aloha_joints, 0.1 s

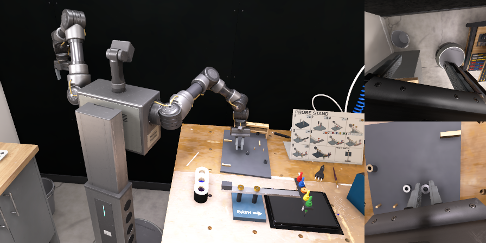R joints 102 4 128 88 42 31 151, 449 -536 59, -32 -13 -94, -39 92 0, 19. L joints 159 10 118 116 19 44 131, 308 576 344, 0 0 -100, 0 -100 0, 110. Torso joints 781. Base. Camera -1000 -755 1083, 79 32 -51, 39 -92 2
[2.782, 0.180, 2.057, 2.019, 0.329, 0.768, 2.295, 1.00, 1.776, 0.072, 2.237, 1.529, 0.730, 0.542, 2.640, 0.17, 0.781, 0.000, 0.000, 0.000]

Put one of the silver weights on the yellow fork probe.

[2.783, 0.180, 2.055, 2.020, 0.329, 0.767, 2.294, 1.00, 1.778, 0.080, 2.224, 1.543, 0.733, 0.532, 2.619, 0.16, 0.781, 0.000, 0.000, 0.000]
